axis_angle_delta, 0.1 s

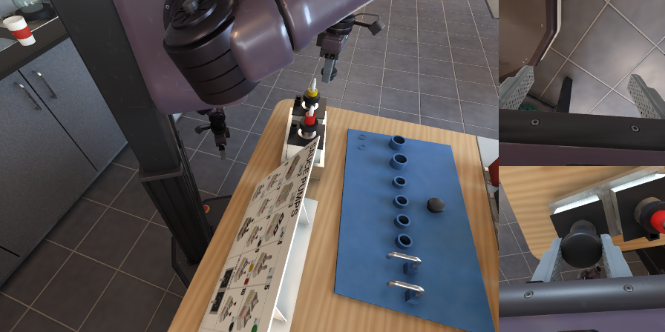R 389 85 1045, 1 0 -100, -60 -80 0, 42. L 60 331 543, 0 0 -100, 0 100 0, 110. Base. Camera 58 -538 1478, 9 62 -78, 98 -19 -3

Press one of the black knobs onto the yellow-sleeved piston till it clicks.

right position: -2.3 1.8 0.4; rotation: 0.21 0.98 0.00 0.3; gripper: 3.2
left position: 0.0 0.0 0.0; rotation: 0.96 -0.10 0.26 0.1
base: 0.0 0.0 0.0
